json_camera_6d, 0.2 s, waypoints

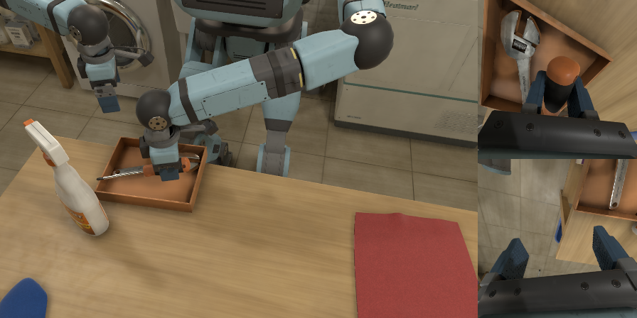R -298 -156 907, 0 64 77, 19 76 -62, 94. L -153 19 857, 0 64 77, 16 76 -63, 33. Camera 748, 0 -64 -77
{"right": {"position": [-0.298, -0.156, 0.907], "rotation": [0.981, -0.148, 0.125, 0.193, 0.757, -0.624], "gripper": 0.094}, "left": {"position": [-0.153, 0.019, 0.857], "rotation": [0.987, -0.121, 0.105, 0.160, 0.762, -0.628], "gripper": 0.033}}

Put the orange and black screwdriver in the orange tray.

{"right": {"position": [-0.298, -0.156, 0.907], "rotation": [0.981, -0.148, 0.124, 0.193, 0.757, -0.624], "gripper": 0.094}, "left": {"position": [-0.153, 0.024, 0.862], "rotation": [0.987, -0.120, 0.105, 0.159, 0.762, -0.628], "gripper": 0.000}}
